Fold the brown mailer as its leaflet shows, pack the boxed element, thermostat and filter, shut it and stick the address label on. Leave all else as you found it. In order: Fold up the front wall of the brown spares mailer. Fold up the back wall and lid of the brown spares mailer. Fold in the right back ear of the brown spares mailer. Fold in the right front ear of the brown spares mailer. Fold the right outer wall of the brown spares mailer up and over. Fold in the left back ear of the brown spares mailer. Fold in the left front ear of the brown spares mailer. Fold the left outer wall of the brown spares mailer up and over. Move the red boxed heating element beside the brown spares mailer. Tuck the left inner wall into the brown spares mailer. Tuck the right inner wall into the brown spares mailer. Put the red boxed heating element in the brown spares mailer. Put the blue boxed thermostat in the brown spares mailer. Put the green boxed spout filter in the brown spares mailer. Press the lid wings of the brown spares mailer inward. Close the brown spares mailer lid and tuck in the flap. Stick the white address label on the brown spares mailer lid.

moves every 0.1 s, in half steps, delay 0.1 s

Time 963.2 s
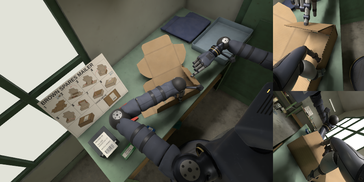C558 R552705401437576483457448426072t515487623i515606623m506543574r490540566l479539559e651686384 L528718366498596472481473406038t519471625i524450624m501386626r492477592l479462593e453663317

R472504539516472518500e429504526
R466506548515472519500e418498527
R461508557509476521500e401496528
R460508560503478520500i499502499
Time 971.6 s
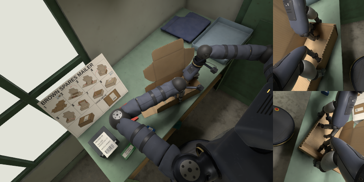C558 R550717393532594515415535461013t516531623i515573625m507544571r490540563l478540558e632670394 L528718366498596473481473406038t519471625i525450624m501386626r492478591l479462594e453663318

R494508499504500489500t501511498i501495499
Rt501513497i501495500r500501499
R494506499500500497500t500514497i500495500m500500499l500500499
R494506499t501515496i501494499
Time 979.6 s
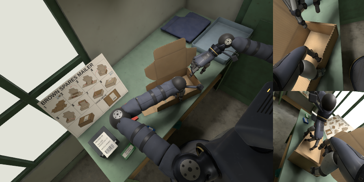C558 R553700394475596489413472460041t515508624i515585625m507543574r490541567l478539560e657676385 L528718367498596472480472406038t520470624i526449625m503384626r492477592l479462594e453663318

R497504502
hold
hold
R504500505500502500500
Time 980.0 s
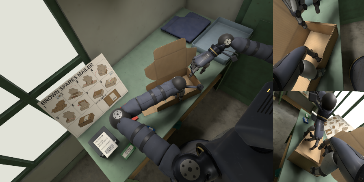C558 R553700394475596489413472460041t515508624i515585625m507543574r490541567l478539560e656676385 L528718367498596472480472406038t520470624i526449625m503384626r492477592l479462594e453663318

R529498528499510506500
R557494552497520510500
R573494563496524511500
R574494564496524511500e560484460
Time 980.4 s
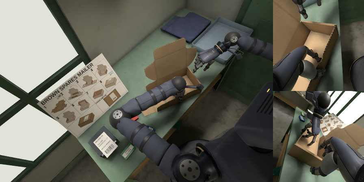C558 R563699403468594491410467471041t515508624i515585625m507543574r490541567l478539560e666675379 L528718367498596472480472406038t520470624i526449625m503384626r492477592l479462594e453663318

R572494566497526512500e554478462
R564494564497524512500
R532498561497518510500
R496500558498510507500
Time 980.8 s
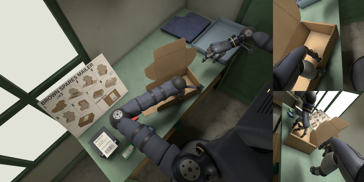C558 R576697417459591495410458487041t515508624i515585625m507543574r490541567l478539560e674673373 L528718367498596472480472406038t520470624i526449625m503384626r492477592l479462594e453663318

R475500557499506506500
R472500556499506506500
R467500545499508506500
R457500530501506504500
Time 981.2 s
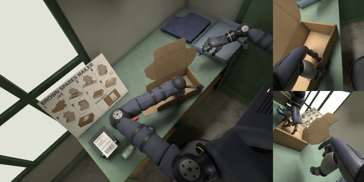C558 R570697428454589496412454491041t515508624i515585625m507543574r490541567l478539560e666676378 L528718367498596472480472406038t520470624i526449625m503384626r492477592l479462594e453663318

R448498507
R449498486
R475500467
R503500455e533488480
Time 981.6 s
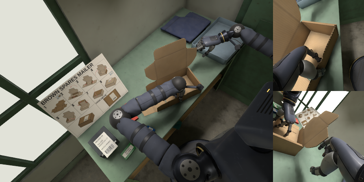C558 R561696427453588497412453492041t515508624i515585625m507543574r490541567l478539560e662678381 L528718367498596472480472406038t520470624i526449625m503384626r492477592l479462594e453663318

R518502451e544486472
R518504451e541488471
R514506449499500498500e537490472
R508506448e532486476
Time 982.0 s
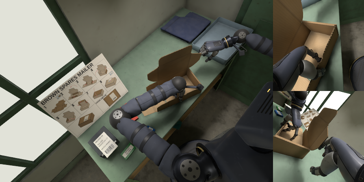C558 R565697415454589497412454493041t515508624i515585625m507543574r490541567l478539560e671675375 L528718367498596472480472406038t520470624i526449625m503384626r492477592l479462594e453663318

R498506448499504496500
R486504448501508494500
R471500452501510494500
R460494460499512496500
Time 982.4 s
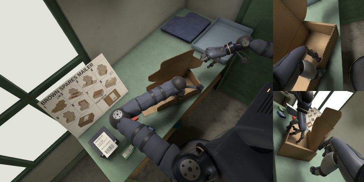C558 R564698404456590500410456498041t515508624i514583625m507543574r490541567l478539560e676671371 L528718367498596472480472406038t520470624i525449625m503384626r492477592l479462594e453663318

R452490474498514497500i502503500
R446486486499516498500
R443486498500516500500i502504500
R442490506501514502500i501505500
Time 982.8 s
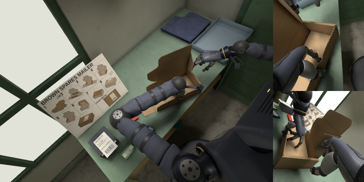C558 R554695401458591504410458508040t515508624i516583625m507543574r490541567l478539560e671671376 L528718367498596472480472406038t520470624i525449625m503384626r492477592l479462594e453663318

R445496517500514500500
R448500524500514500500i500505499
R452504529502512499500
R456508531502510499500e461504525
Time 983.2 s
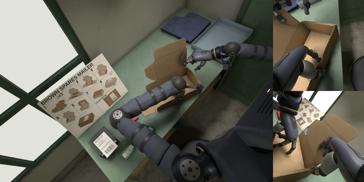C558 R544695404458591507411458516041t515508624i516584625m507543574r490541567l478539560e664673381 L528718367498596472480472406038t520470624i525449625m503384626r492477592l479462594e453663318

R473506523i499505500
R495504506
R525498483i498504500
R552492466499498498500i498503500
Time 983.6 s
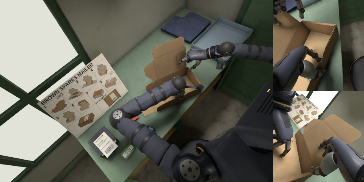C558 R542695406459591509411458519043t515508624i516588625m507543574r490541567l478539560e661673383 L528718367498596472480472406038t520470624i525449625m503384626r492477592l479462594e453663318

R568494464498498494500
R572500466497500490500i499500500
R572506466497504490500i500499500
R568506464497506490500i500497500
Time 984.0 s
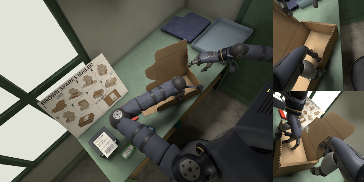C558 R555694399463593509409462519043t515508624i514589625m507543574r490541567l478539560e670669377 L528718367498596472480472406038t520470624i525449625m503384626r492477592l479462594e453663318

R545502470495514486500i501497500
R520498480491524482500
R505494486491530482500
R503492488491530482500
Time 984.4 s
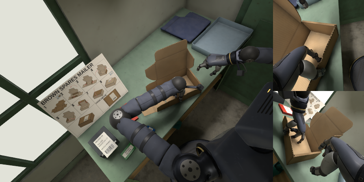C558 R564694393474596509410473533042t515508624i515586625m507543574r490541567l478539560e678666370 L528718367498596472480472406038t520470624i525449625m503384626r492477592l479462594e453663318

R506492488494530482500
R506494488494528482500
R501496492496516488500
hold
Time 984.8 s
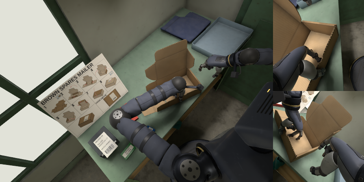C558 R566693389488599508416486553042t515508624i515586625m507543574r490541567l478539560e671665376 L528718367498596472480472406038t520470624i525449625m503384626r492477592l479462594e453663318

hold
R500502503500500500500
hold
hold
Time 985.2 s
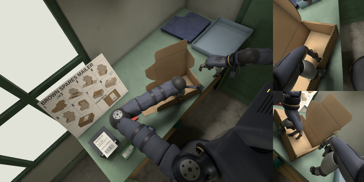C558 R566693389488599508416486553042t515508624i515586625m507543574r490541567l478539560e671665376 L528718367498596472480472406038t520470624i525449625m503384626r492477592l479462594e453663318

Rt500498501i500503501m499500505r500499500
Rt500492501i502509501m499503521r500496511l501499504
Rt500485500i504514500m498525542r498511540l501500525
Rt500484498i505512499m498549542r496540553l497524545
Rt500489498i504510498m499556526r497565538l492559538
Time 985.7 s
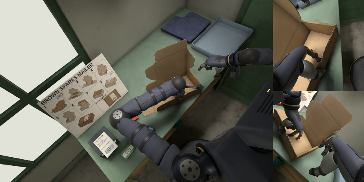C558 R566693389488599508416486553067t515496625i518598626m504557610r489542597l480536578e671665376 L528718367498596472480472406038t520470624i525449625m503384626r492477592l479462594e453663318

Rm500532508r500547515l493562514
Rm500517500r501523500
Rr501511498
Rr500508498l500505497
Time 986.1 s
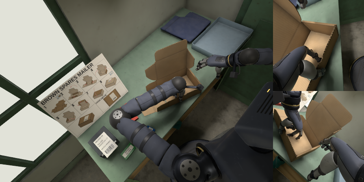C558 R566693389488599508416486553096t515488623i521605624m504603626r487600623l472601604e671665376 L528718367498596472480472406038t520470624i525449625m503384626r492477592l479462594e453663318

Rm500502500l500503498
hold
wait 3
Rt500509501i500490501m500495500r500495500l500495503 L496510495t496494498i499504499r500501499l501500500
Rt500516501i500483501m500488500r500488500l500489505 L496504495t499498499i500501499m500501500r500501500
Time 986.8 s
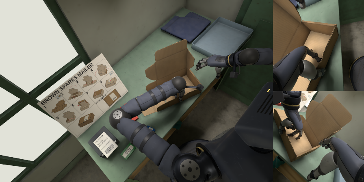C558 R566693389488599508416486553096t515489623i521605624m504606625r488606622l473601604e671665376 L528718367498596472480472406038t520470624i526449625m503384626r492477592l479462594e453663318

Rt500514501i500485501m500488500r500489500l500489505 L496504495t500501500i500499500m500501500r500499500l500499500
Rt500512500i500487500m500488500r500489500l500488502 Lt500502500i500498500r500498500l500498500
Rt500513500i500487500m500488500r500489500l500488501 Lm499501501l501498500
Rt500513500i500488500m500488500r500489500l500490500 L499498498l501499501
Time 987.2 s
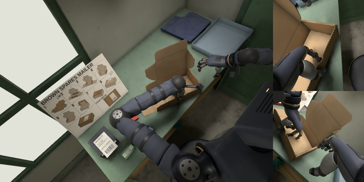C558 R566693390488599508416486553070t515505625i521586625m504593625r488593622l473587610e671665376 L528717366498595470480470407042t521471624i526447625m504383625r492477591l477461594e453663318

Rt500511500i500495500m500488500r500488500l500497500 L499458498t497507500i500494500m500506501r498490512l499491507
Rt500503500i500495500m500488500r500488500l500497500 L494416499t496510500i499489499m500509501r497481516l499486509e500448500
Rt500502500m500495500r500495500l500497500 L480402500503502500500m500505500r498482516l498487507
Rt500503500m500496500r500496500 L459416499510504500500t498504500i499488500m500504500r498476514l497481507
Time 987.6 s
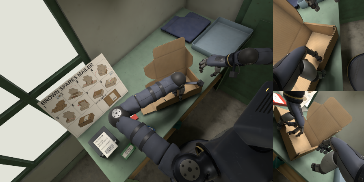C558 R566693390488599508416486553043t515518625i521575625m504577625r488578622l473578610e671665376 L527709366498595468480468407048t518478625i526441625m503388626r490466602l476452600e453658318

R499502498t500508498i500496499m500498499 L426446499517508499500i498488501m501506500r498476510l497481506
R492502496499502498500t500502500i500499500m500498500 L398472502522510499500t499500500i497491501m501508500r499480508l498483504
R470506480492516493500t500506499i500496500m500498500 L387488500523512497500t499500500m500508500r499484505
R448508462486530488500t500498501i500502501m500500501 L387494500520516497500i498499500m500507499r500488504l500494501
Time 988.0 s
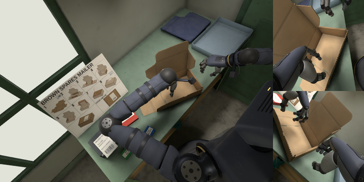C558 R565693389489599507417487555034t515523624i521571625m504573625r488574622l473575610e667665380 L510696367497598481474481405055t516482625i523425626m504397626r488435619l473428609e441655299

R435510454485538487500i500502500e368502578 L388508502516520498500m500507500
R435512454485540487500m500501500 L389520506510524497500m500506500l500497500
R436510453486540485500 L392528507504528499500m500506500l500499500
R438510452483538485500 L395532507503530500500m500507500r500499500e493516460
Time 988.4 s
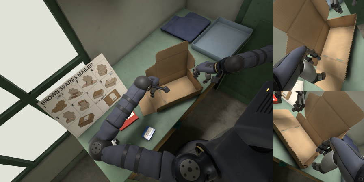C558 R552695379499600497435502576036t515522625i521572625m504573626r488574622l473575610e638665394 L486698368497600492459492409051t516482625i521425625m504406626r488425622l472423609e436660282

R438512452483538485500e363470521 L395536507500532500500m500507500e495514471
R442512456485536487500e383452508 L393536508500532500500m500507500e498516484
R462506473491522492500e430464500 L395536507503532500500m500506500e500516497
R487502490498508497500 L402534507503528500500m500506500
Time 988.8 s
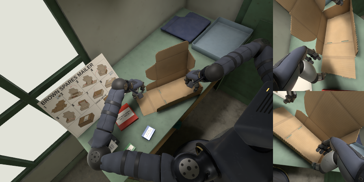C558 R540698369507599485458517589036t515522625i521573625m504573625r488574622l473575610e614659396 L463705370496600494439493421047t516482625i521425625m504415626r488425622l472423609e435664278

L441520505501518502500m500506500
Lm500507500
hold
hold
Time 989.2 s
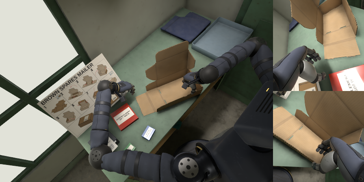C558 R539698369508599485459517590036t515522625i521573625m504573625r488574622l473575610e614658396 L452709371495600495431493428043t516482625i521425625m504423626r488424622l472423609e435665279

L500500500500500500500
L500500500
R503498500
hold
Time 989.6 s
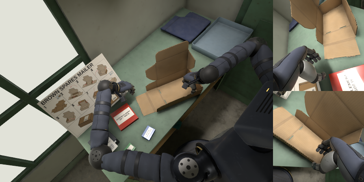C558 R539698369507599485459517590036t515522625i521573625m504573625r488574622l473575610e614658396 L452709371495600495431493428042t516482625i521425625m504425626r488424622l472423609e435665279

hold
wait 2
Lt499503501i499495501m500504498r500501499
Lt499512501i498485501m500518487r500514494l501505499
Lt500522500i496477500m501530468r501530477l504523491
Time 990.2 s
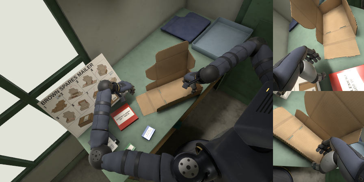C558 R540698369507599485459517590036t515522625i521573625m504573625r488574622l473575610e614658396 L452709371495600495431493428044t515484625i521421626m504428624r488426621l472423609e435665279

Lt500525498i495477498m502524459r502532458l507537472
Lt500518497i496485497m502511466r503517456l505529459
Lm501502486r502504472l503512466
Lm500501494r500500489
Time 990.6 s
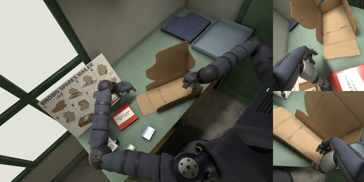C558 R540698369507599485459517590036t515522625i521573625m504573625r488574622l473575610e614658396 L452709371495600495431493428070t515510623i515395624m506456578r490460573l479462573e435665279

Lm500500497r500500496l501500495
Ll501500498
Ll500500498
Ll500500498
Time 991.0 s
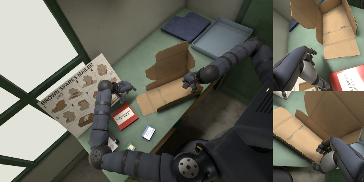C558 R540698369507599485459517590036t515522625i521573625m504573625r488574622l473575610e614658396 L452709371495600495431493428072t515512623i515394624m506456575r490460566l479461562e435665279

Lt500489502i507491497m499505493r500502493l501501493
Lt500474502i508489496m499502491l500501493
Lt500461502i507492497m499502491r500502494
Lt501460498i504493496l500500498
Lt504457488i502493496
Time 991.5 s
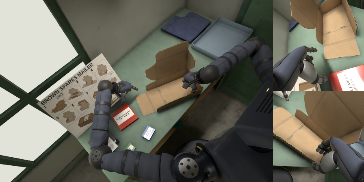C558 R540698369507599485459517590036t515522625i521573625m504573625r488574622l473575610e614658396 L452709371495600495431493428043t515480626i523384620m505459565r490462559l479462555e435665279

Lt507458480i501493496
Lt508463474i501493496
Lt508472473i501493495
Lt505482480i501493495
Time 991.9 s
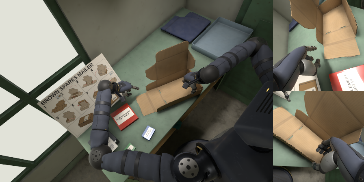C558 R540698369507599485459517590036t515522625i521573625m504573625r488574622l473575610e614658396 L452709371495600495431493428001t521434607i525377616m505460564r490462559l479462555e435665279

Li500493495
Li500493495
Li501494494
Li501494494
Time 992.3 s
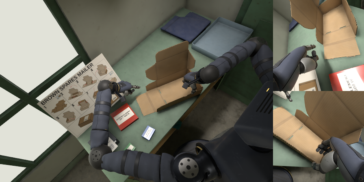C558 R540698369507599485459517590036t515522625i521573625m504573625r488574622l473575610e614658396 L452709371495600495431493428000t526416588i525369610m505460564r490462559l479462554e435665279

R500504500498500501500 Li501494494
R500524497494502499500e506496501 Li501494494
R501548494492504496500e503498500 Li501494494
R499560496492502496500e503516500 Li500494494e500502500
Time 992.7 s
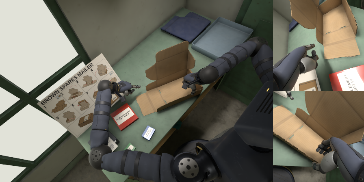C558 R540703368508598481461521590036t515522625i521573625m504573625r488574622l473575610e615658396 L452709371495600495431493428000t526416587i526365606m505460564r490462559l479462554e435665279

R499562498493500498500 Li500494494
R501562502493500498500 Li500494493
R501558502 Li501494493
R500534500497500500500 Li501495493
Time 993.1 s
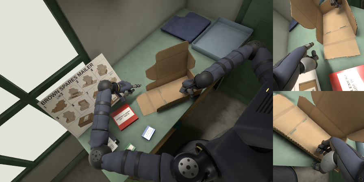C558 R540716368510597477461525589036t515522625i521573625m504573625r488574622l473575610e615666396 L452709371495600495431493428000t526416587i526359600m505460564r490462559l479462554e435665279

R500512500
hold
Li500497496
Rt500505500i500496500m500496500r500495500l500498500
R500500500t500506500m500495500l500497500
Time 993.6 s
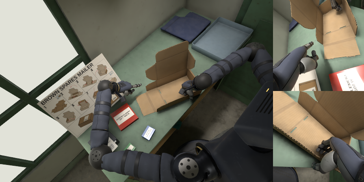C558 R540717368510597476461526588034t515523625i521572625m504572625r488572622l473575610e616667396 L452709371495600495431493428000t526416587i527356597m505460564r490462559l479462554e435665279

R500502500i500496500m500495500r500494500l500497500
R500504500t500505500i500496500m500495500r500494500l500496500
R500504500t500505500i500496500m500495500r500494500l500496500
R500504500i500496500m500495500r500494500l500495500
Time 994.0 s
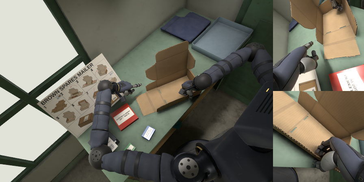C558 R539718368510597476461526588023t516529625i521567625m504566625r488565622l473571610e616667396 L452709371495600495431493428000t526416587i527356597m505460564r490462559l479462554e435665279

R500504500t499504500i500496500m500495500r500494500l500495500
R502504499t499505500i500496500m500495500r500494500l500494500
R502504499t500505500i500495500m500494500r500494500l500494500
Rt500505500i500495500m500494500r500494500l500494500
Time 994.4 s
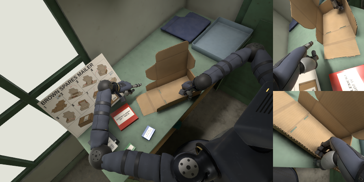C558 R540719368510597476461526588009t515535625i521561625m504558626r488557622l472563610e616667396 L452709371495600495431493428000t526416587i527356597m505460564r490462559l479462554e435665279

Rt500505500i500495500m500494500r500494500l500494500
Rt500500499i500495500m500494500l500494500
Rt500500499i500495500m500499499r500499499l500494499
R500500500i500494500
